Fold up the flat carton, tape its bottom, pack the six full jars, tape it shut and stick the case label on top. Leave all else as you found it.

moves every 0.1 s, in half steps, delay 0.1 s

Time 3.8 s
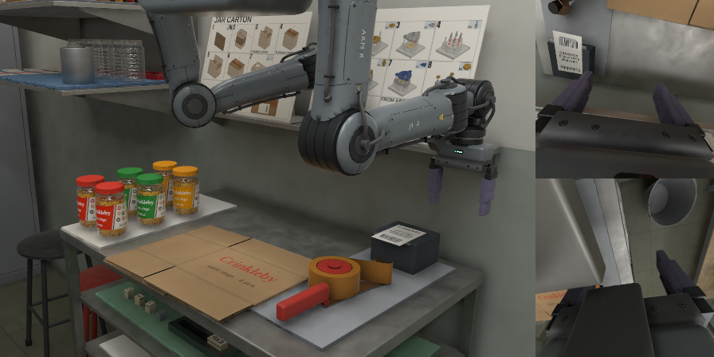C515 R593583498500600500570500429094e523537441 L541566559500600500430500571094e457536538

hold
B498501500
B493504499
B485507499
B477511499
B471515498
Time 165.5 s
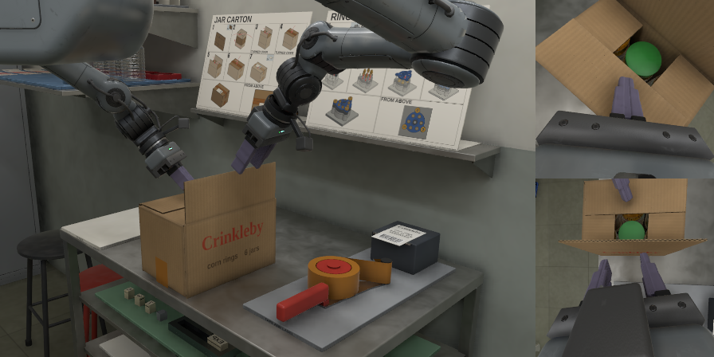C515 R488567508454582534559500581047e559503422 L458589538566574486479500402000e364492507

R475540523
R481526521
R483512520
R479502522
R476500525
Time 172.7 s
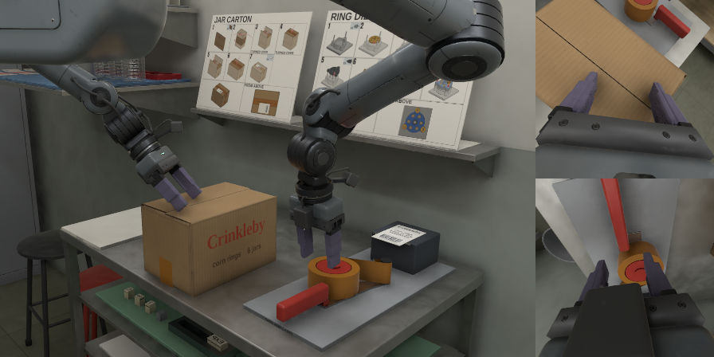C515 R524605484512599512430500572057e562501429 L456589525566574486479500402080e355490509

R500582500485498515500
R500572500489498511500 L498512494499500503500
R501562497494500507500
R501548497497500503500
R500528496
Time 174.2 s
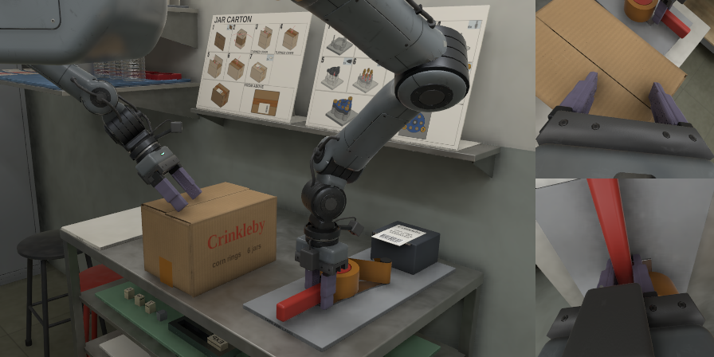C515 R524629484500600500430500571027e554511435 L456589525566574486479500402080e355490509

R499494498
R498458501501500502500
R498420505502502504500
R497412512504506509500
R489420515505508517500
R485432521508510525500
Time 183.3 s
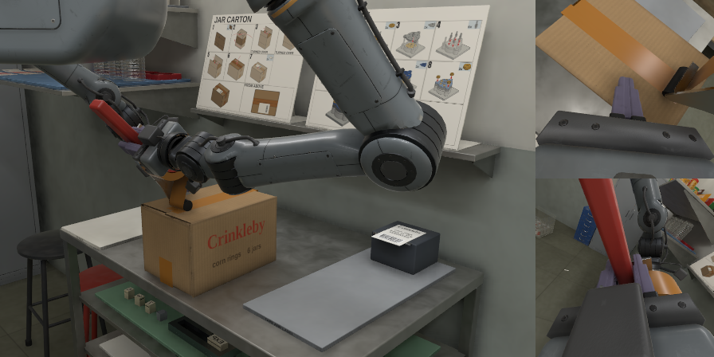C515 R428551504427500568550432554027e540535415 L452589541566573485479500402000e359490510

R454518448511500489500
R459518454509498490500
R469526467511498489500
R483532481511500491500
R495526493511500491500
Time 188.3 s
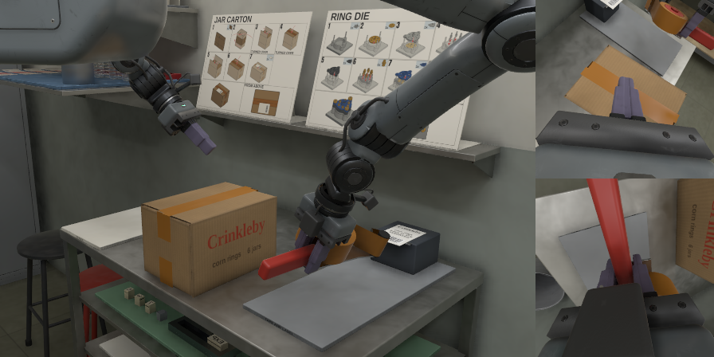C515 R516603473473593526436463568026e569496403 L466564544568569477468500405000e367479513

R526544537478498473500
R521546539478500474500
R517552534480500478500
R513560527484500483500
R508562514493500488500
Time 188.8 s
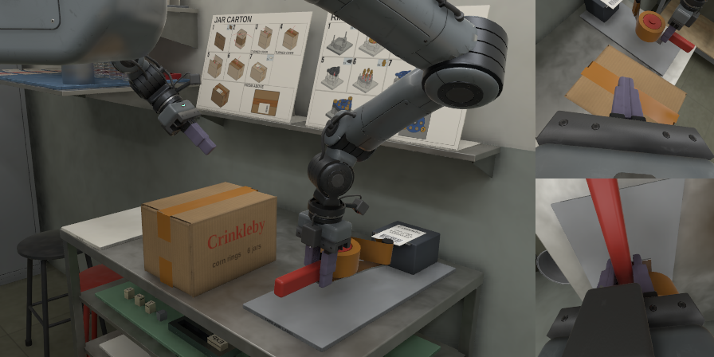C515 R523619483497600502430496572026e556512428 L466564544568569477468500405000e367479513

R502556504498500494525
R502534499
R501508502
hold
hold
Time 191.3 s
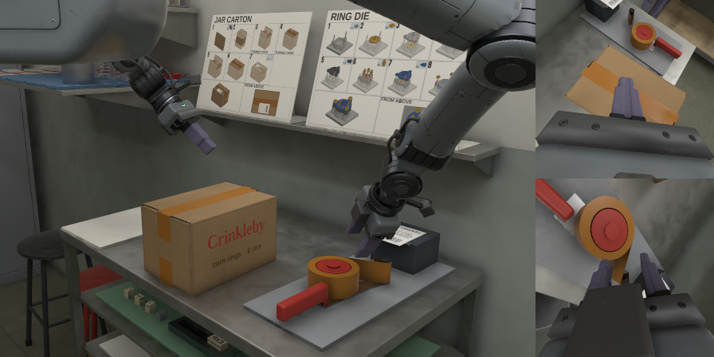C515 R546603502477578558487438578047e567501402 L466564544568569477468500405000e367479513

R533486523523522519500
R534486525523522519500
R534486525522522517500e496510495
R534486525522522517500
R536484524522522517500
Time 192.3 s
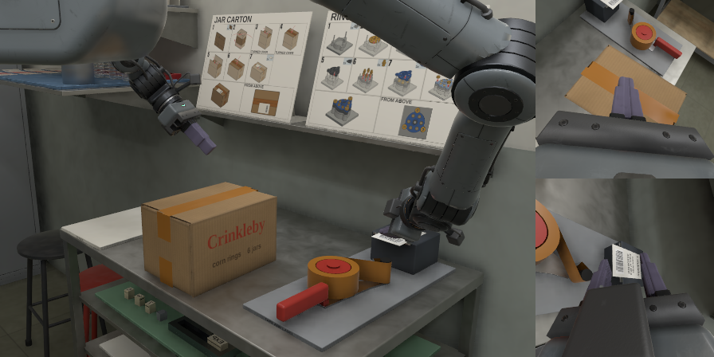C515 R565594515490539591538416540047e562512399 L466564544568569477468500405000e367479513

hold
R502498499
hold
R501504502
R500526515
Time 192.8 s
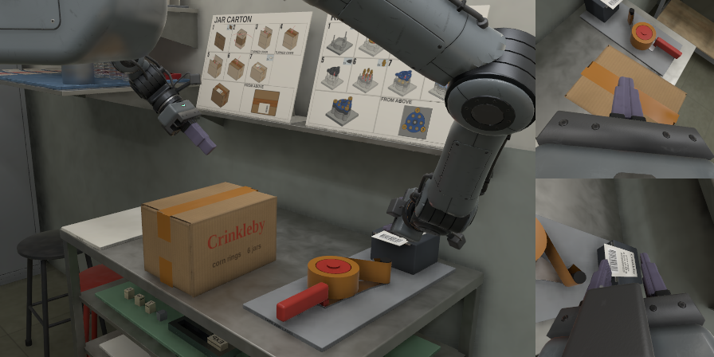C515 R566594515491537592540416538047e562513399 L466564544568569477468500405000e367479513

R499548529500498500500
R498550536
R499540535
R499532533
R496524532
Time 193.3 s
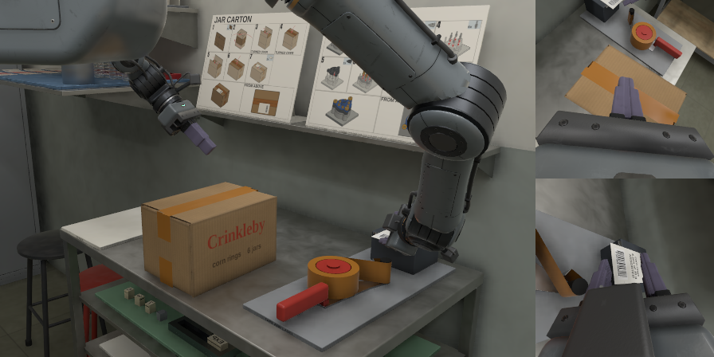C515 R566606524490537592539416538047e553524411 L466564544568569477468500405000e367479513

R497512519
R500504504
hold
R500500500500500500460
R501500502500500500460
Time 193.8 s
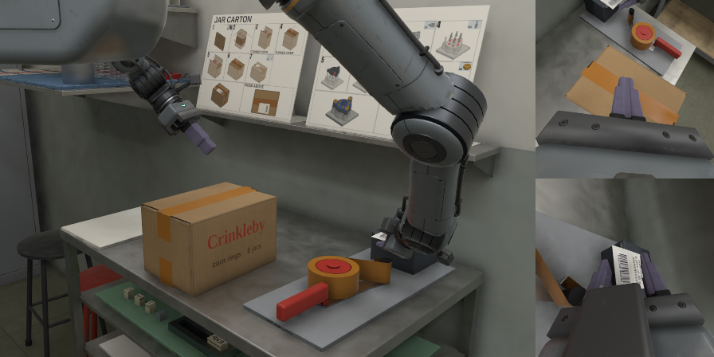C515 R566608527490537592540416538047e551526413 L466564544568569477468500405000e367479513

R500500500500500500460
hold
R500500500500500500460
R500500500500500500471
hold
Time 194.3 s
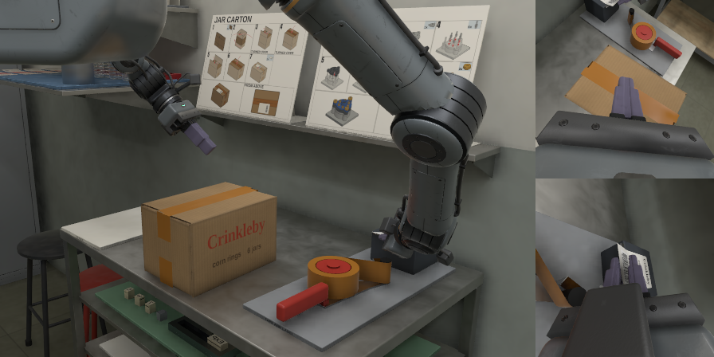C515 R566608527490537592540416538005e551526413 L466564544568569477468500405000e367479513

R500500500
hold
hold
R496502495
R488484488
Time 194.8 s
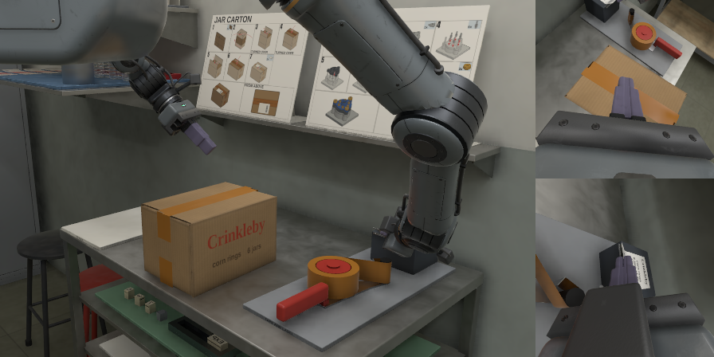C515 R566607527491537593539416537000e551526413 L466564544568569477468500405000e367479513

R478462479
R476442473
R471430473
R461426473
R448428474
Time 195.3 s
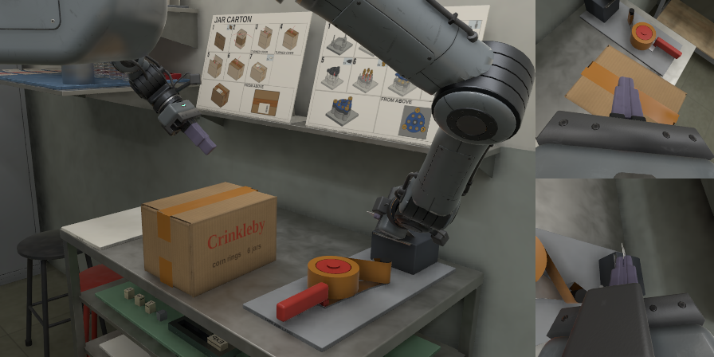C515 R558591520491538592540416538000e561513400 L466564544568569477468500405000e367479513

R432432479502498499500
R423434482
R419434484e518460486
R419436484
R418440487
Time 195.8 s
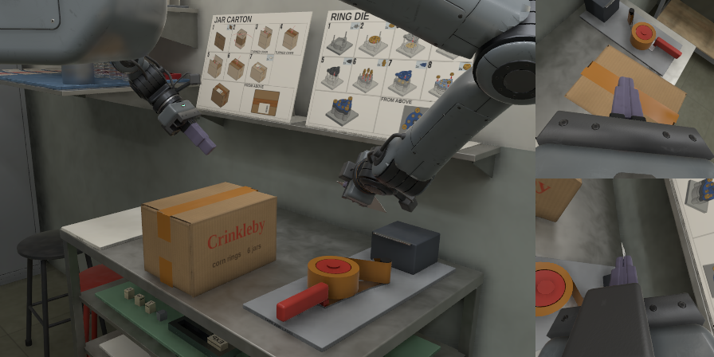C515 R540574515490537592539416538000e566503394 L466564544568569477468500405000e367479513

R414450491 L504500498
R408468502 L524500490
R403486512500498500500 L544498481
R400496520501496502500 L555496475
R397502524501496502500 L555496477
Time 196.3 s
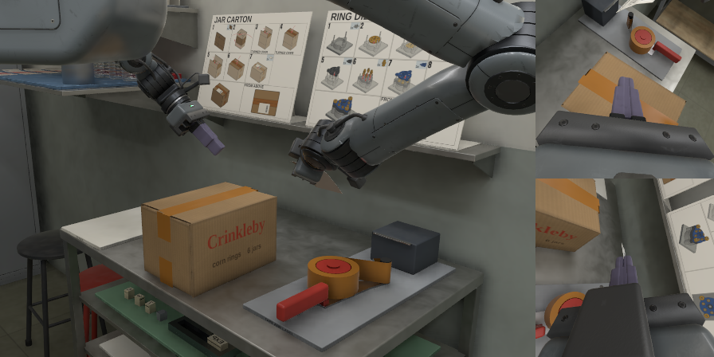C515 R511565516489537592539416538000e563510396 L474564540568569477468500405000e372479512

R395506524500496500500 L555498477
R395508524e452568540 L551498476
R397506524500498500500 L531498485
R397504524500496500500
R396506522
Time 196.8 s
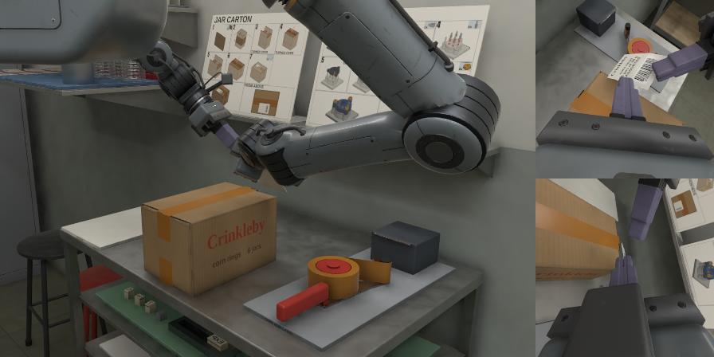C515 R482566523486537592538416540000e548529407 L484563536568569477468500405000e379480512

R405504521500498500500 L500500500
R443502513500498500500
R482502503
hold
hold
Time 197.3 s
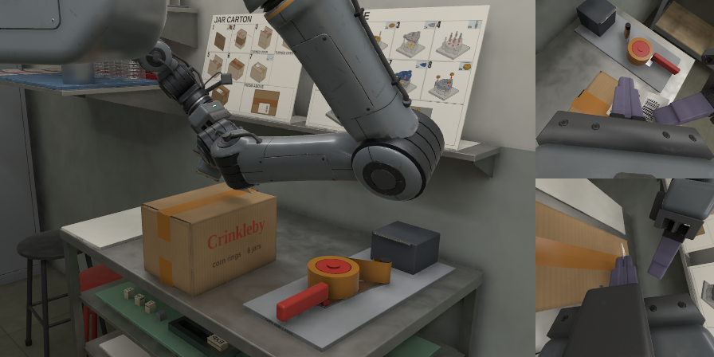C515 R469567526485537592537416540000e539537412 L484563536568569477468500405000e379480512

R504526505 L497512499
R508550508 L497524499
R498550496 L498532496
R487542484 L499536498
R483542479 L497544499
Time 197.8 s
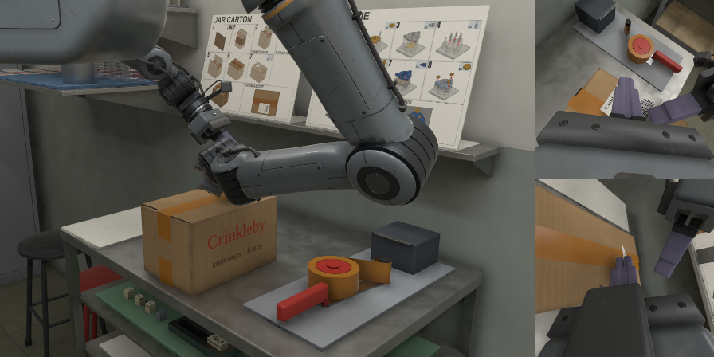C515 R468577525485537592537416540000e536539411 L484570536568569477468500405000e380485511

R483544481e483512496 L497550497
R488536488 L498556496
R493528494 L498560496
R497516497 L497554497
L497546497
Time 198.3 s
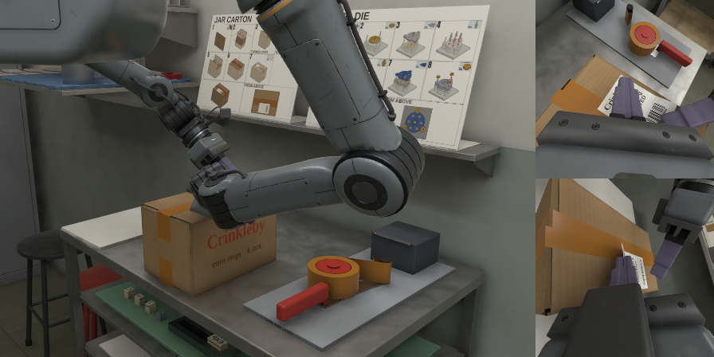C515 R466586522485537592537416540000e532541411 L483584535568569477468500405000e384492508

R499500498 L497532499
R499500498500500500515 L500520500
hold
L494512496
hold
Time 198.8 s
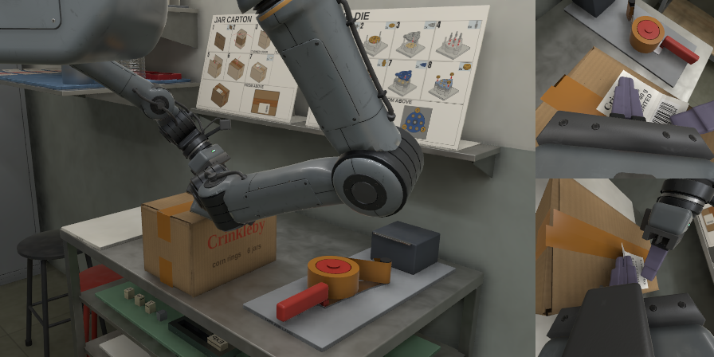C515 R466586522485537592537416540006e532541410 L484589535569569477468501405000e386497506

hold
hold
R497498493
R495490472
R492480451 L496510495499500503528
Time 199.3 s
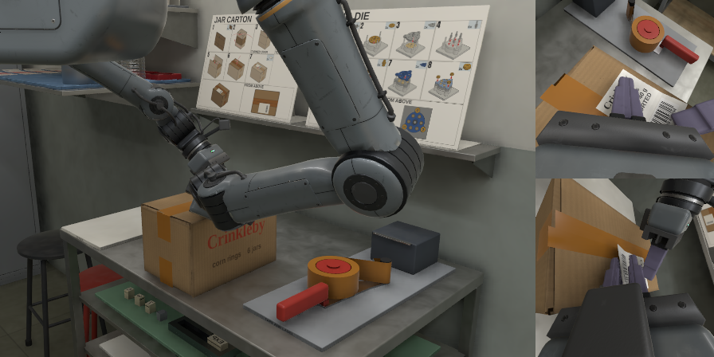C515 R465585520485537592537416540015e533541409 L483589535569569477468501405000e386497506

R491476443 L497504493
R494472448 L495496493
R495472452 L493490494
R494470450 L493482494
R497456436 L480482478
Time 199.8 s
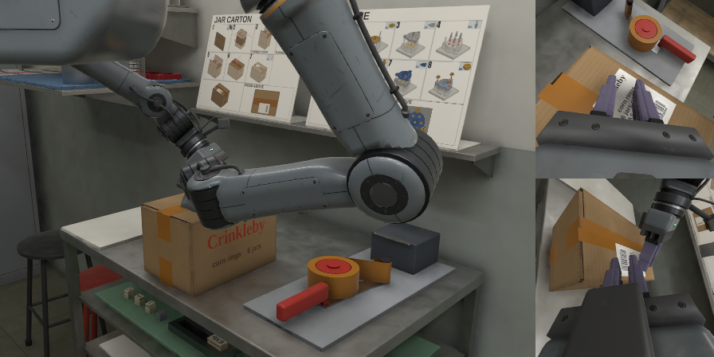C515 R463577505485537592537416540015e536540400 L482587534568569477468500405028e383495508

R498446427e520484461 L464484461
R500466452 L460496456
R499490487 L467510464
L481520480
L492524492
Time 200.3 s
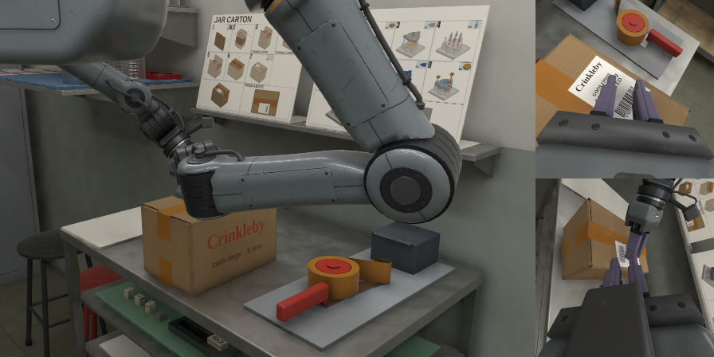C515 R463570495485537592537416540015e539538394 L473587524568569477468500405028e371493510

L498520496
L500512500
R500500500
hold
hold
hold
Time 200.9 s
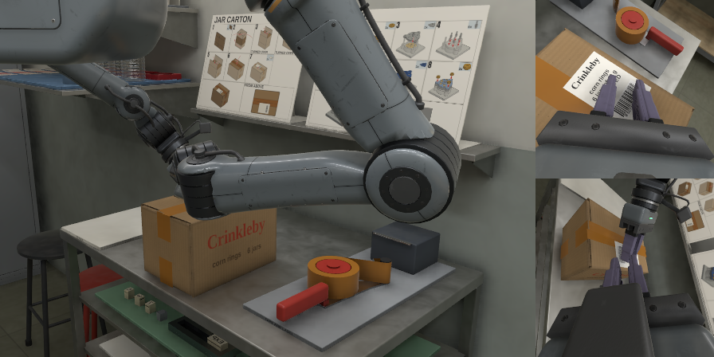C515 R463570495485537592537416540015e539538394 L474589524569569477468500405028e371495509

hold
R498500496
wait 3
R506494489500500500540 L490474498501500502540
R513486479500500500540 L480438500501500502540
R514484477500500500540 L471420508501500502540
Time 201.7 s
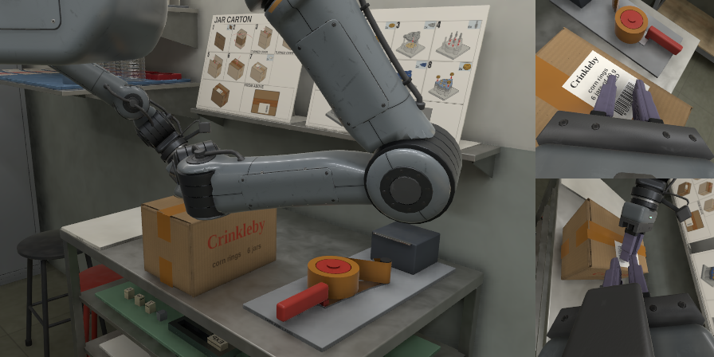C515 R463569494485537592537416540015e539537393 L473587524569569477468500405028e370493510

R516484476500500500540 L456424510501500502540
R516484476500500500540 L446430510500500500540
R516484476500500500540 L441434510500500500538
R514484477500500500535 L439434510
R513484479 L443438509
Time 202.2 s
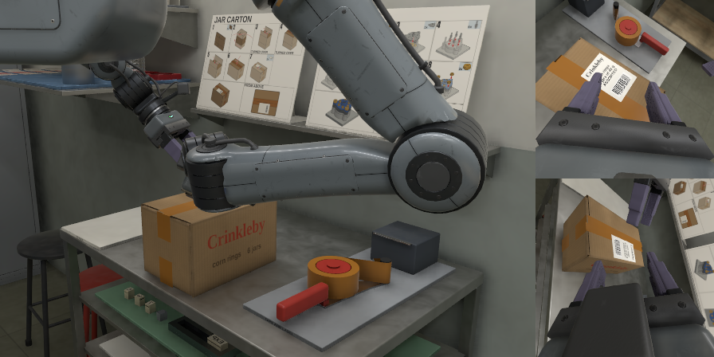C515 R468564487485537592537416540074e544532389 L460566526568570478469501405068e353478511

R510490487 L463464505
hold
hold
L501500502
hold
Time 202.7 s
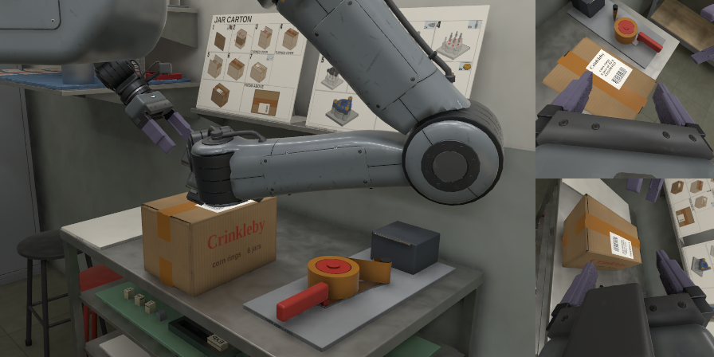C515 R470562484485537592537416540094e547530387 L452558528568570477468500405094e345472510

L500500500
hold
hold
hold
hold
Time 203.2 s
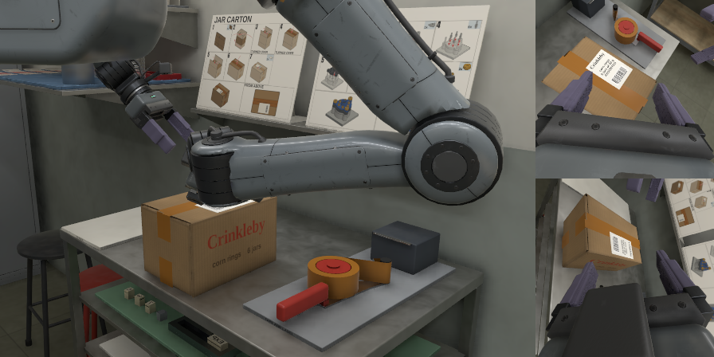C515 R470562484485537592537416540094e547530387 L452558528568570477468500405094e345472510

hold
hold
hold
